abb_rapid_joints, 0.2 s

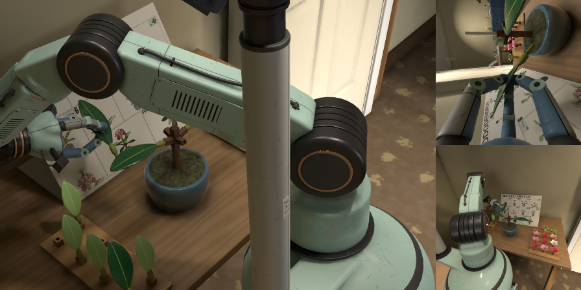R joints -30 61 70 -45 109 1, 453 86 188, -29 -92 -26, 53 7 -84, 0, tips 0 -9 146, 6 4 145, -5 4 145. Torso joints 309. Base. Camera -371 667 1016, 49 -56 -66, -75 -66 0
MoveAbsJ [-30.2,61.3,70.2,-44.9,109.3,1.1], vmax, fine, tool0;
g_MoveTo 0.0;
Set_thumb [0.0,-9.3,146.3];
Set_index [5.8,4.4,144.9];
Set_middle [-4.8,4.4,145.2];
Set_torso [309.0];
Set_base [0.0,0.0,0.0];

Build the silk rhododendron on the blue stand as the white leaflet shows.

MoveAbsJ [-26.1,62.0,74.3,-53.6,109.5,-9.4], vmax, fine, tool0;
g_MoveTo 25.8;
Set_thumb [0.0,16.2,129.6];
Set_index [-16.2,-14.6,123.9];
Set_middle [18.2,-15.6,123.2];
Set_base [0.0,-0.2,0.0];
